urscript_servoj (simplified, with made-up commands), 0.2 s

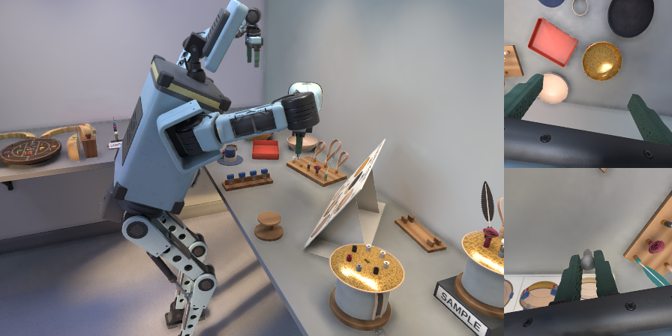R joints 137 31 -106 105 107 -81 101, 473 -123 192, -1 0 -100, 51 86 0, 17. L joints 168 59 -112 82 113 -115 24, 455 438 421, 0 0 -100, 0 100 0, 110. Torso joints 409. Base. Camera -91 -1370 774, 26 86 -44, 96 -29 1
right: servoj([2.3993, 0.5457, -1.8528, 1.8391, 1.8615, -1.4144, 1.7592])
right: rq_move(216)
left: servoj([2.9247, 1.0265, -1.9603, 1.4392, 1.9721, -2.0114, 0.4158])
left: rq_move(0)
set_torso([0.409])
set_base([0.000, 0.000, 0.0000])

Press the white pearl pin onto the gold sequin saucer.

right: servoj([2.4360, 0.7076, -1.8706, 1.9578, 1.8507, -1.4358, 1.7359])
right: rq_move(255)
left: servoj([2.9271, 1.0255, -1.9592, 1.4377, 1.9720, -2.0133, 0.4154])
